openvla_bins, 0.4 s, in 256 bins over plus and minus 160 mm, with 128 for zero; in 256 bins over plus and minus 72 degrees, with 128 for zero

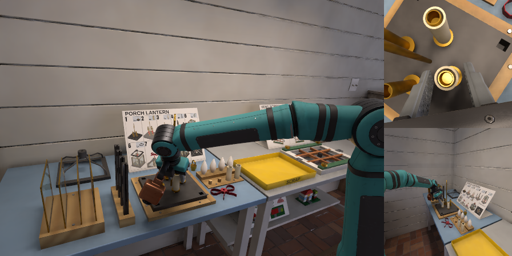R -60 194 867, 9 69 72, 95 17 -28, 41. Base. Camera 555, 7 -95 -31

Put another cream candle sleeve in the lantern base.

130 113 123 128 128 128 95 128 128 128
